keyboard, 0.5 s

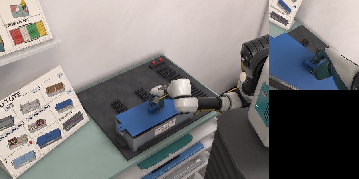R 87 970 971, -4 100 6, -57 -7 82, 10, tips 15 34 124, 23 60 125, 6 59 125, -11 43 56, -21 38 54. Base. Camera 1106, -1 67 75, 100 1 0

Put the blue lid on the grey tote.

> a1 f6 w1 k1 q1 x10
